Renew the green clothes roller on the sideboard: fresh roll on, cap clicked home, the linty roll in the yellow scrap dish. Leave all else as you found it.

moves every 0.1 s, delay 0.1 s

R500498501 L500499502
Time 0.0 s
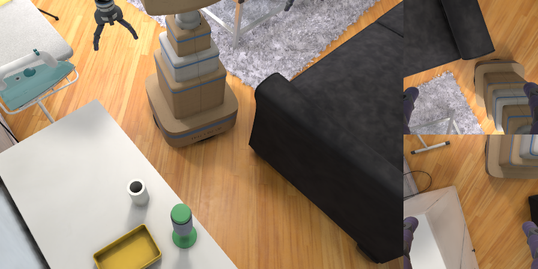C558 R421702476500600500592500540126t500426646i500574647e380615511 L591679500500600500408500460126t500575646i500426647e574615554

B501500499
B505500497
R501499501 B509499495
B514498492
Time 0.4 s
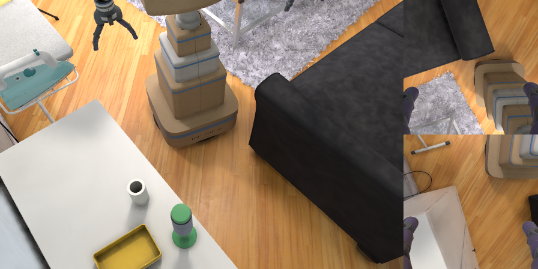C558 R421702475500600500592500539126t500426646i500574647e380615511 L591678499500600500408500461126t500575646i500426647e574615552

B519498489
B523498487
B527497485
B531497482
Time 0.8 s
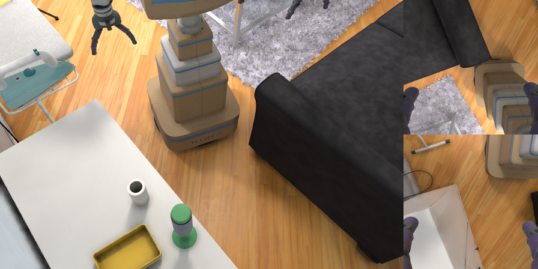C558 R420702469500600500593500536126t500426646i500574647e380615506 L591679487500600500407500464126t500575646i500426647e576615542

B535496480
B539496478
R500499501 B541495476
B544495474
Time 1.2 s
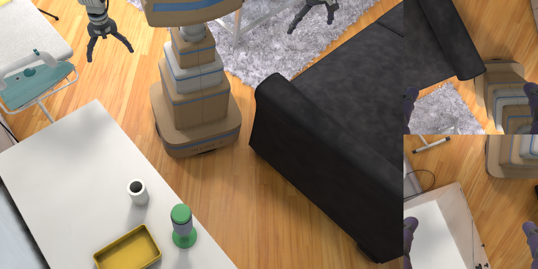C558 R418702458500600500595500530126t500426646i500574647e381615498 L590678466500600500405500469126t500575646i500426647e578615523

B546495473
B548494472
B550494471
B550494471
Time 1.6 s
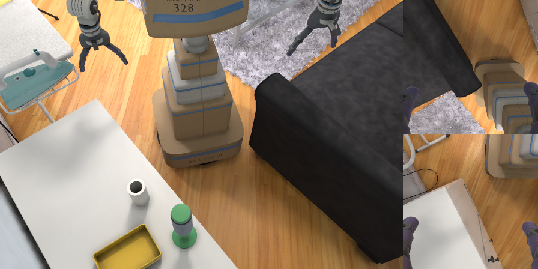C558 R414702445500600500597500523126t500426646i500574647e380615488 L586678439500600500403500477126t500575646i500426647e579615498

B550494472
B551494471
B550494471
B549494471
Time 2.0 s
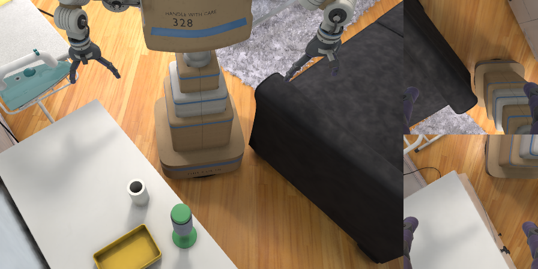C558 R409702431500600500599500514126t500426646i500574647e378615477 L580679410500600500401500485126t500575646i500426647e577615470

B547495473
B544495474
B543495475
B541495477
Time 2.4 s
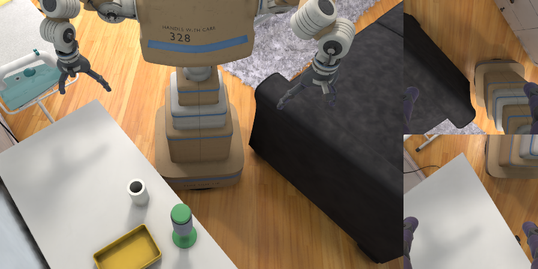C558 R403702418500600500600500506126t500426646i500574647e376615467 L571678384500600500400500493126t500575646i500426647e574615443

B537496479
B534496480
B529497483
B525497486
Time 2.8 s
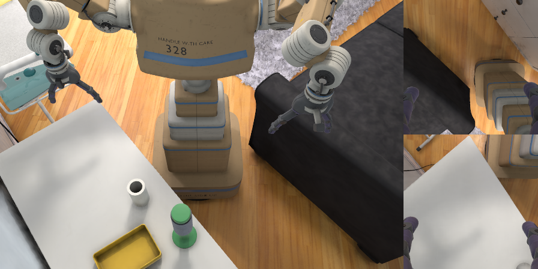C558 R397702408500600500600500501126t500426646i500574647e374615458 L564679364500600500400500499126t500575646i500426647e570615422

B522498488
B517499490
B512499493
B507499496
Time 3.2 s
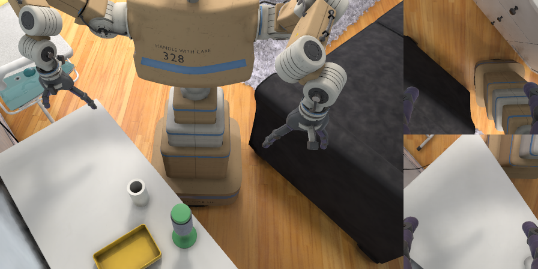C558 R394702403500600500600500497126t500426646i500574647e372615453 L559679353500600500400500503126t500575646i500426647e567615410

hold
hold
hold
hold
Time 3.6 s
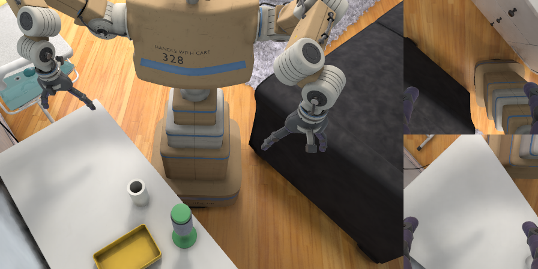C558 R394702403500600500600500497126t500426646i500574647e372615452 L558678352500600500400500503126t500575646i500426647e566615408

hold
hold
hold
R503498499493495497500t500508500i500492500 L499499501499501500500t500492500i500508500
R505499497486489492500t500512500i500488500 L497500500499503500500t500488500i500512500
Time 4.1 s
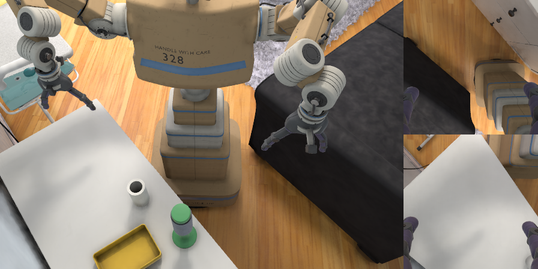C558 R394702402500600500600500497126t500426646i500574647e372615452 L558679352500600500400500503126t500575646i500426647e566615407

R507499495482483485500t500511500i500489500 L494500499498505500500t500489500i500511500
R508499492481479481500t500508499i500490499 L492500498498507500500t500491500i500511500e497499501
R509499490480479484500t500506500i500489500 L491501496498507501500t500494500i500511500e496498502
R510500490480481488500t500505500i500489500e475561515 L492501496498507501500t500495500i500511500e497499501
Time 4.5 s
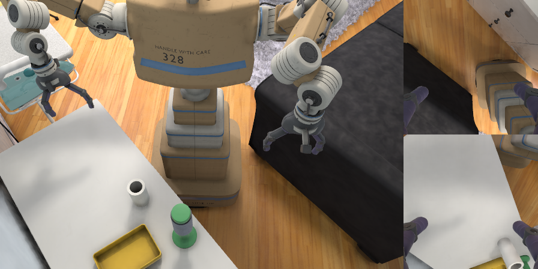C558 R397702399526594477595480525102t500440646i500558647e355639466 L555679351500600498401501511102t500560646i500441647e565614408

R513500491480482491500t500506500i500489500e487542516 L492501496498507501500t500495500i500511500
R515499489477480493500t500507500i500496500e498519522 L490501495497509502500t500493500i500504500
R517499486473477494500t500508500i500496500e502508523 L486501493496512502500t500493500i500504500
R519500483471475496500t500502500i500497500 L484501492494513503500t500497500i500501500
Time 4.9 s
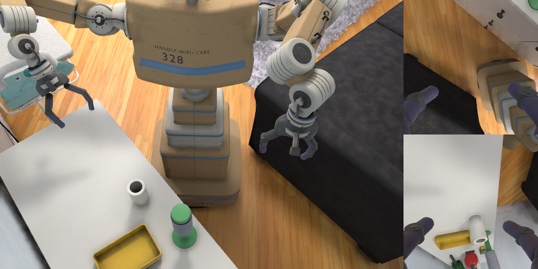C558 R402702394544581462582480553085t500446646i500548647e352650472 L551680349499600496402499521085t500554646i500452647e565614408

R520500480469474498500t500507500i500481498 L481501491493514504500t500497500i500513499
R523500479468474500500t500502500i500499500 L482502490493514504500t500500499i500502500
R524499478469475503500t500501500i500501500 L482502490493514504500t500497500
R525499476468475506500t500500499i500509501 L481502491493514505500t500497500i500495500
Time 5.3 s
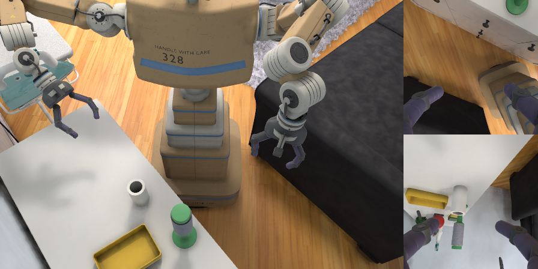C558 R411702385563561452555508583068t500453646i500538646e351654474 L544681344493599488408498540073t500549646i500459647e567615408

R526499475468476508500t500501500 L481502491493514506500
R527500475469477510500 L482502491492513507500
R529500474468477512500 L482502491491512508500
R529499474468478514500 L482502490491511508500
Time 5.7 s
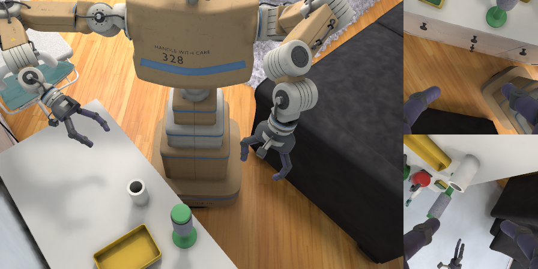C558 R422702374575547453521551584076t500453646i500546647e349665461 L535682339482597481418497558075t500547646i500454647e571617406

R529498474469478515500 L482502490492511508500
R529498474469478517500 L481502491491511509500
R529498474470480518500 L482502491491511509500
R530498474470481519500e520508454 L483502491491510510500
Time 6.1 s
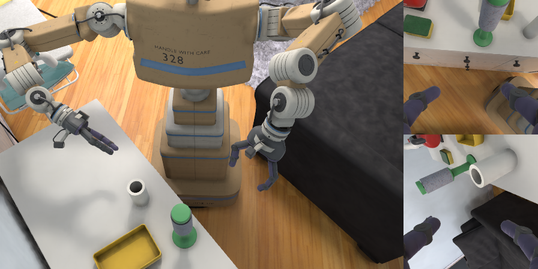C558 R434702363580543459483583553076t500454646i500546647e353678442 L526683335468591473429496571076t500546646i500454647e577620405

R530498474470481520500e522500455 L483502490491509510500
R530497474469482521500 L482502491490509511500
R531498474469482522500 L482502491490508511500
R531498474470483523500 L483502492491507511500
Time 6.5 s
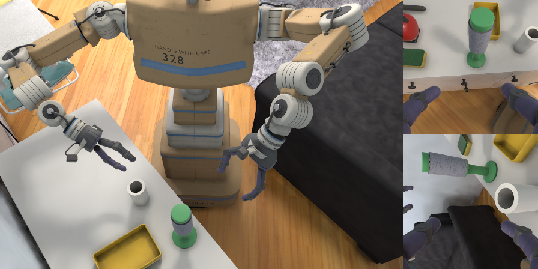C558 R448702350578549462446584499076t500454646i500546647e364679419 L517685329450580467442497581076t500546646i500454647e584627401

R531498475470483523500 L485502492492506511500
R531497475471484523500 L486502493492506510500
R531497475471484524500 L488502494493504509500
R531497474470485525500 L490501495495503507500
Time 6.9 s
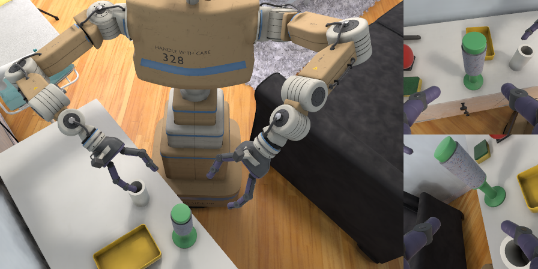C558 R459702340572556459431559458076t500454646i500546647e373675409 L510685326438570464449499586076t500546646i500454647e587633399

R530498475471486525500 L492500497496503506500
R524498480477488521500 L494500498497502505500
R519498485483491516500e522477488 L496500499498501504500
R510498492490496509500e512481494 Le498502498
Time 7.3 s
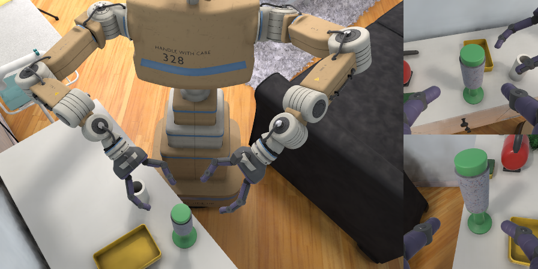C558 R471702329561561451431512429076t500454646i500546647e387668399 L506686324431562462452500588076t500546646i500454647e589637397

Re504491498
hold
hold
hold
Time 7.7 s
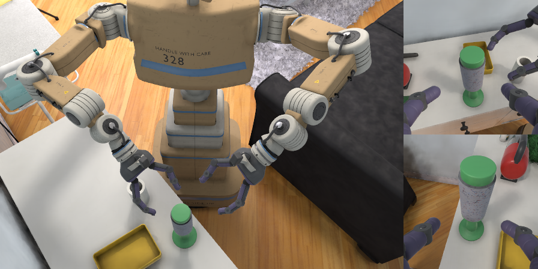C558 R473702327558562447433500426076t500454646i500546647e389663398 L506686323430560462452500588076t500546646i500454647e589638397

hold
R500498502 L500498502
hold
R500498502 L500498502
hold
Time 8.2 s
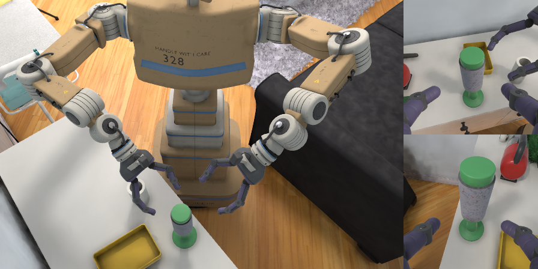C558 R473702327558562447433500426076t500454646i500546647e389663398 L506686323430560462452500588076t500546646i500454647e589638397

hold
R504503497t500504500i500496500 L492503499t500496500i500505500
R508509492500499500500e511501495 L484508495
R512514486t500503500e517498491 L476512490499500500500t500496500i500505500
R515515483t500511499i500484498e522497490 L472513488i500504500
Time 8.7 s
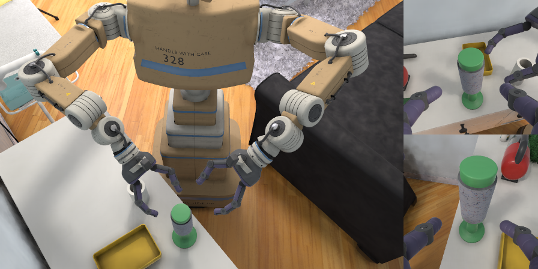C558 R475704325559562448434500425071t500456646i500544647e391663397 L503688322430560462452499588070t500544646i500457647e586639396

R517511483t500503499i500496499e525497490 L472511488t500490499i500516498
R517506484t500514498i500481497e526498491 L475507489t500497500i500506500
R516503487t500497500i500504500e524498492 L478504491t500486498i500519497
R512502491e520496495 L483502493t500501500i500496501
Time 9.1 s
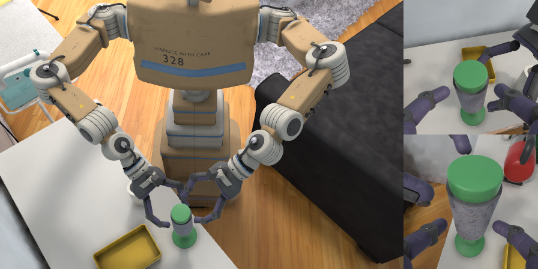C558 R482709317559562448434500425053t500464645i500534646e401661393 L491693317430560462453500588052t500537646i500468646e574643391

R507499496i500510501e512497497 L490499497t500502500i500494501
Re506500498 Li500490502
Li500495500
Rt500505500i500495500 Lt500495500i500505500
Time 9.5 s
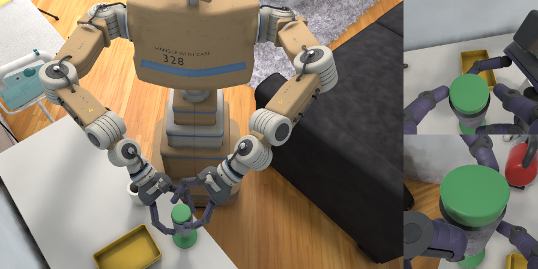C558 R485710315559562448434500425062t500461646i500539646e405660392 L486694314430560462452500588055t500537646i500465647e569644389

Ri500495500 Lt500495500i500505499
Rt500505500i500495500 Lt500495500i500505500
Rt500504500i500495500 Lt500495500i500505500
Rt500504500i500495500 Lt500495500i500505500
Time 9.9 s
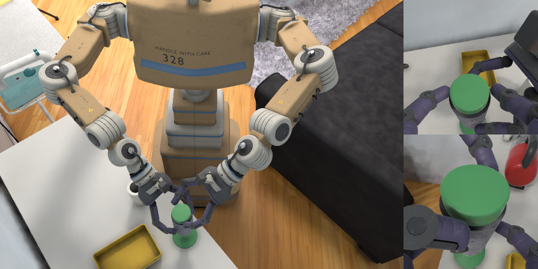C558 R485710315559562448434500425053t500465646i500535646e405660392 L487694314430560462452500588048t500532646i500468646e569644389

Rt500504500i500495500 Lt500495500i500505500
Rt500505499i500491498 Lt500495499i500509498
Rt500517495i500474492 Lt500483495i500527491
Rt500528490i500459483 Lt500472489i500542481
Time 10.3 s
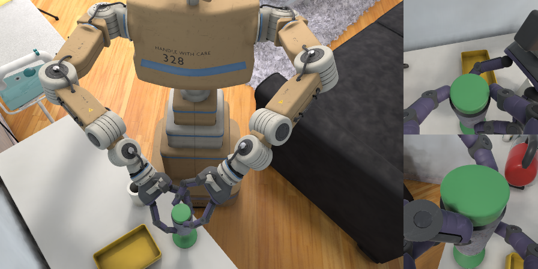C558 R485710315559562448434500425048t500468646i500532646e405660392 L487694314430560462452500588042t500529646i500470647e569644389

Rt500531488i500457480 Lt500469487i500544479
Rt500531488i500457480 Lt500468486i500544478
Rt500531488i500457480
hold
hold
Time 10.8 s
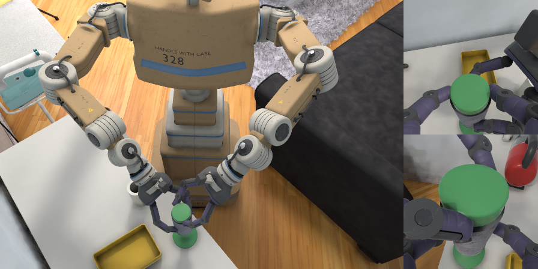C558 R485710315559562448434500425042t500470645i500529646e405660392 L487694314430560462452500588039t500527645i500472646e569644389

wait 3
L501497501
hold
hold
L501498502
L501497502
L501492502
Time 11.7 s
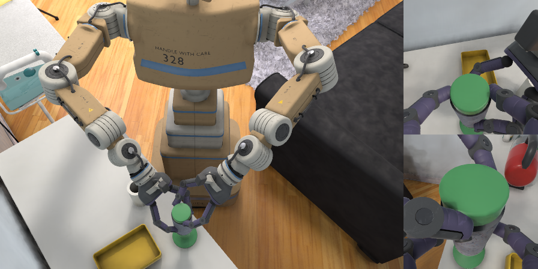C558 R485710315559562448434500425042t500471645i500530646e405660392 L487694314430560462452500588039t500527645i500472646e569644389

L501487502
L502484503
L507487506
L519491512
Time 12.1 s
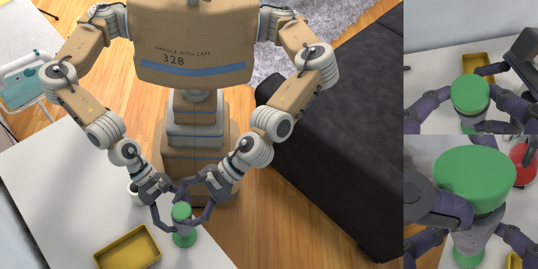C558 R485710315559562448434500425042t500471645i500530646e405660392 L487690314430560462452500588039t500527645i500472646e569642390

L531495518
L541496522
L542497524
L533497520
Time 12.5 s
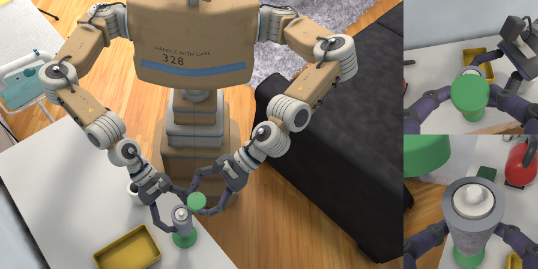C558 R485710315559562448434500425042t500471645i500530646e405660392 L499687320430560461452501588039t500527645i500472646e583639394

L522498514
L511499507
hold
R499498501
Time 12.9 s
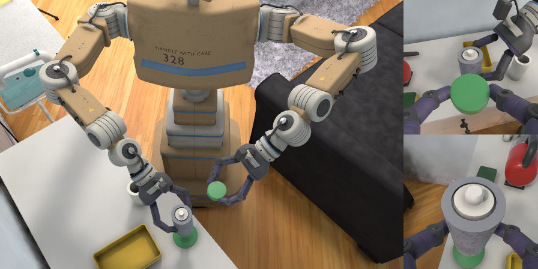C558 R485710315559562448434500425042t500471645i500530646e405660392 L509687326430560461452500588039t500527645i500472646e593638399

hold
hold
hold
Ri500455479 L499498502
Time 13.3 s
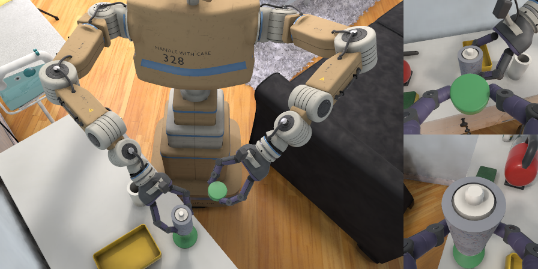C558 R485710314559562448434500425042t500471645i500530646e406660392 L509687326430560462452500588039t500527645i500472646e593638399

hold
hold
L499499501
hold
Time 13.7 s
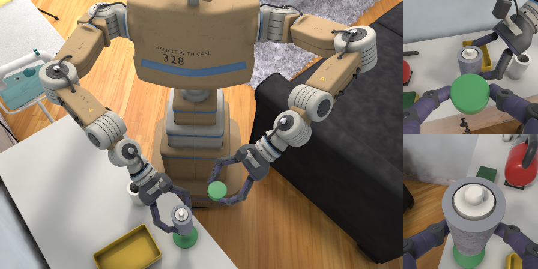C558 R485710314559562448434500425042t500471645i500530646e406660392 L509687326430560462452500588039t500527645i500472646e593638399

hold
R499497502t500527490i500459481
R499495502t500521494i500467488e502496500
R500488502t500515497i500476493e504488501
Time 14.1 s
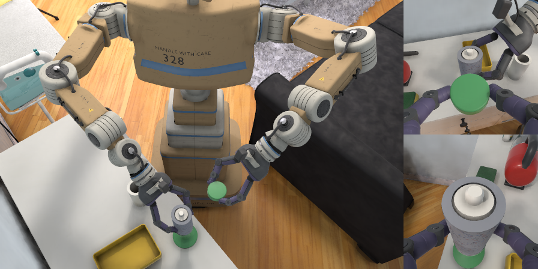C558 R485710314559562448434500425042t500471645i500530646e405660392 L509687326430560462452500588039t500527645i500472646e593638399

R500482502t500511498i500481495e505482502
R500479502t500509498i500485496e506482502
R500480501t500508498i500488497e505483503
R499487501t500507499i500490498
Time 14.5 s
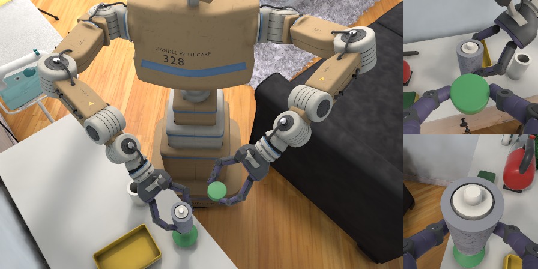C558 R485704315559562448434500425044t500470646i500530646e406653393 L509687326430560462452500588039t500527645i500472646e593638399

R499493501t500506499i500491498
Rt500505499i500492498
Ri500493499
Rt500505499
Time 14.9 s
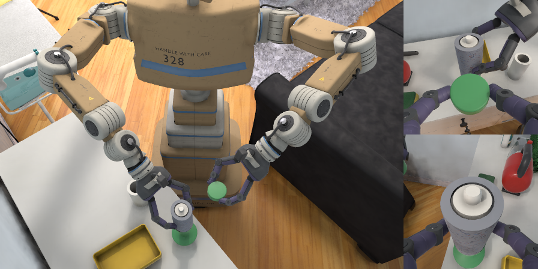C558 R485701314559562448434500425045t500469646i500530646e407650394 L509687326430560462452500588039t500527645i500472646e593638399

Ri500493499
hold
R499494502t500504500i500493499
R500486502e504491502
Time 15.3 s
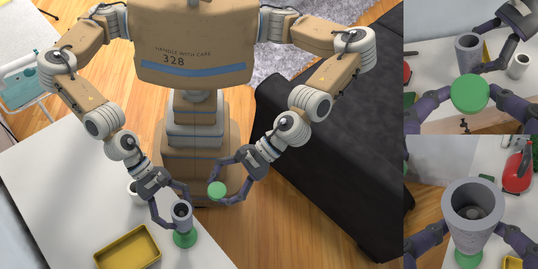C558 R485701314559562448434500425046t500469646i500531647e407650394 L509687326430560462452500588039t500527645i500472646e593638399

R500473502t500504499e507482504
R500460501i500494499e508478506
R496453500500501500500e508477507
R492452499500503500500
